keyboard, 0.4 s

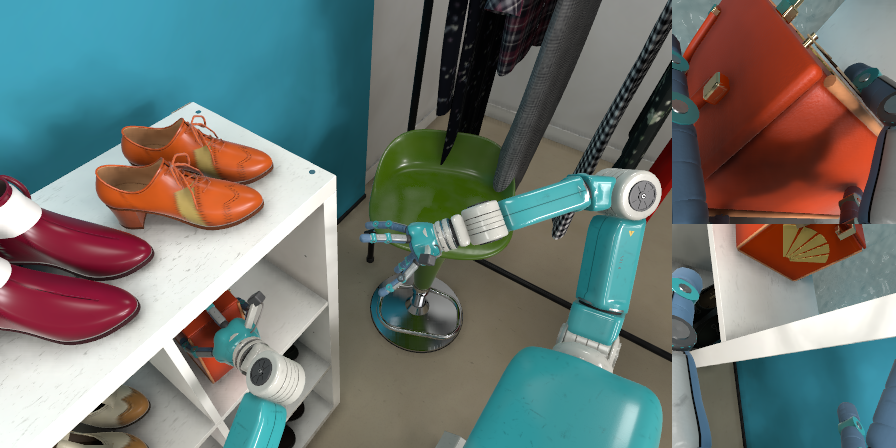R 72 696 530, -90 44 -2, -14 -22 97, 126, tips 0 -73 123, 96 0 108, 0 72 123, -96 0 108. L -240 737 411, -65 37 66, 71 0 71, 104, tips 0 58 124, 84 0 118, 0 -60 125, -81 0 120. Camera 898, -1 75 66, 100 1 0

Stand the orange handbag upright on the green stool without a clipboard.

R> a3 f1 s3 q5 L> d32 s21 e15 x15
